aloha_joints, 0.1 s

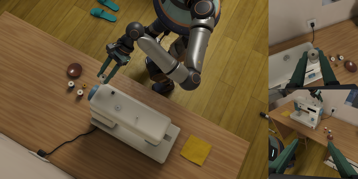R joints 79 49 -29 130 -70 82 11, 318 -73 1228, 23 77 -59, 96 -27 3, 80. L joints 70 66 -45 115 -132 101 62, 505 414 1120, 60 39 -70, 52 -85 -2, 29. Torso joints 354. Camera 523 823 2090, -12 -33 -94, -98 21 6
[1.218, 1.155, -0.787, 2.007, -2.305, 1.770, 1.076, 0.36, 1.378, 0.848, -0.501, 2.261, -1.225, 1.429, 0.185, 1.00, 0.354]

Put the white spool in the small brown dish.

[1.218, 1.026, -0.839, 1.973, -2.378, 1.764, 1.090, 0.00, 1.377, 0.847, -0.500, 2.261, -1.224, 1.428, 0.185, 1.00, 0.354]
